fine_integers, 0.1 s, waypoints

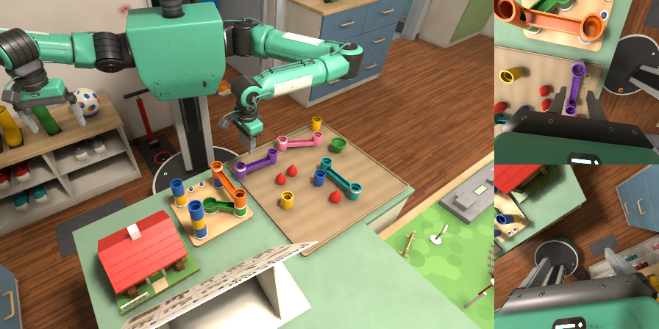R 451 -353 1071, 0 0 -100, 0 -100 0, 110. L 477 163 902, -1 1 -100, -94 -35 0, 40. Base. Camera 1192 1 1561, -68 15 -71, 23 97 -1
45092,-35297,107077,-31396,1,35,11000,47653,16261,90216,-25740,17954,141,4043,0,0,0

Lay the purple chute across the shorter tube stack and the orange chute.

45064,-35205,107116,-31411,-1,20,11000,46748,18528,86216,-25748,17958,52,4406,-16,-41,-9
